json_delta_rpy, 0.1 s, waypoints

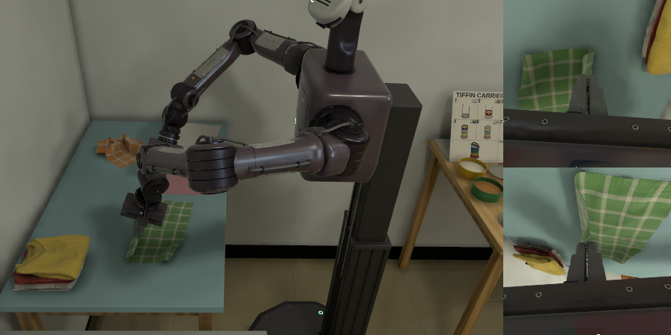R 557 -159 977, 26 54 -80, -96 6 -27, 2. L 571 104 978, 29 -10 -95, 95 -5 30, 2. Base. Camera 309 1056 1868, -4 -82 -57, -100 2 4

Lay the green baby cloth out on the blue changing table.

{"right": {"position": {"x": -9.0, "y": 0.7, "z": -5.2}, "rotation": {"roll": -0.2, "pitch": -2.0, "yaw": -0.5}, "grip": 0.00}, "left": {"position": {"x": -9.1, "y": 0.6, "z": -6.2}, "rotation": {"roll": 0.1, "pitch": 1.3, "yaw": 0.0}, "grip": 0.00}, "base": {"forward": -0.1, "left": -0.1, "turn_left": 0.0}}
